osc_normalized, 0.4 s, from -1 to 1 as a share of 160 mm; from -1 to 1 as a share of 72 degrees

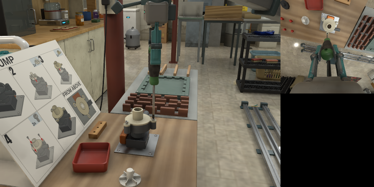R 782 383 261, 0 0 -100, 28 -96 0, 32. Base. Camera 678 1035 407, 20 -92 -35, -98 -21 0

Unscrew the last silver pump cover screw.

[0.001, 0.000, 0.025, 0.000, -0.001, -0.519, 1.00, 0.000, 0.000, 0.000]
